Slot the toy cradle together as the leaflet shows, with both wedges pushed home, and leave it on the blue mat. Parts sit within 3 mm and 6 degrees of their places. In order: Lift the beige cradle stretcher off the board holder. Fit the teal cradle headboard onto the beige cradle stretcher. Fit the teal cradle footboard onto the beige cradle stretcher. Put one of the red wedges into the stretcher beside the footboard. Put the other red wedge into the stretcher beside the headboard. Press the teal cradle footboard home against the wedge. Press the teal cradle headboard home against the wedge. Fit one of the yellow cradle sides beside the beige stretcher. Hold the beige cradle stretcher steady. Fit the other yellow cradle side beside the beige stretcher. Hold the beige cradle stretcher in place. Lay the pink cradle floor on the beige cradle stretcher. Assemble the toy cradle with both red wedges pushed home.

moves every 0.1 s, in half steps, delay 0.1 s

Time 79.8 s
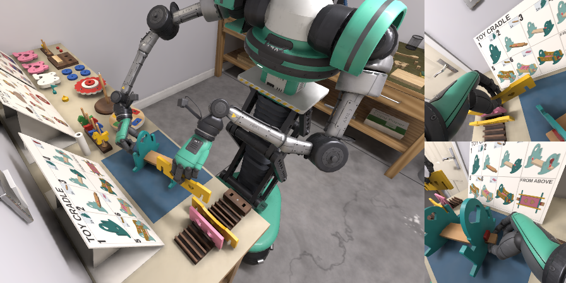C546 R442674401563570467456498410011t515529624i516565625m507545562r490543556l478542551e461586487 L485642355487599494552512585004t515463624i524444626m506443625r490458556l478458551e585621364

L429500587502490506500e422486554
L436504583501492504500e428478539
L445508572501494504500e435470520
L460510552501496502500e451468505
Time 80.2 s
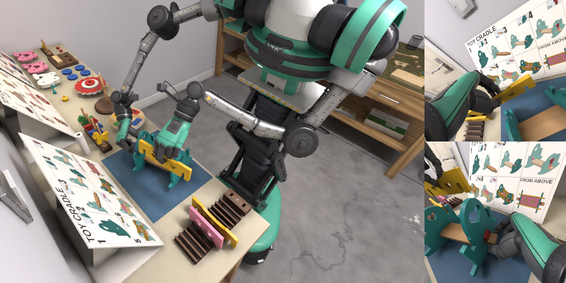C546 R442674401563570467456498410011t515529624i516565625m507545562r490543556l478542551e461586487 L470642373485599494545512588004t515463624i524444626m506443625r490458556l478458551e569618374

L474512537e465476501
L484508524e478482496
L493506513e487490493
L497500505e494494494
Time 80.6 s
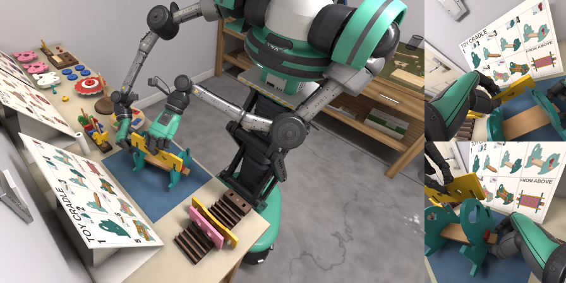C546 R442674401563570467456498410011t515529624i516565625m507545562r490543556l478542551e461586487 L463644381484599494543513589004t515463624i524444626m506443625r490458556l478458551e561613374

hold
hold
hold
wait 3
L498508501499494503500
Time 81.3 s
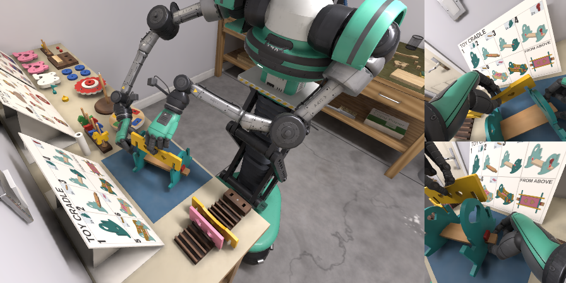C546 R442673401563570467456498410011t515529624i516565625m507545562r490543556l478542551e461586487 L463645382484599494543512589004t515463624i524444626m506443625r490458556l478458551e560612373

L497514503497488505500e491494505
L497514503497490503500e489490499
L498506501e491488492
L496506501e492490494
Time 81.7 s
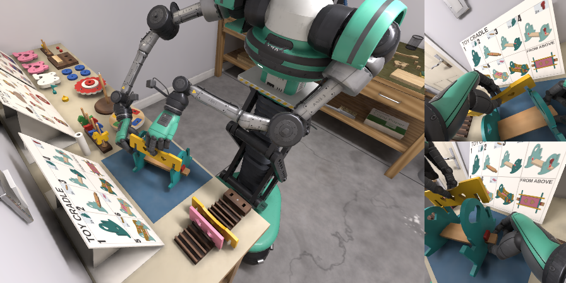C546 R442673401563570467456498410011t515529624i516565625m507545562r490543556l478542551e461586487 L462647382482598492538515591004t515463624i524444626m506443625r490458556l478458551e559611374

L494506502499500498500e489488497
L494512506496500493500t503488497r500499499e480484504
L494516506491500490500e476482510
L494514506493500490500e478482509
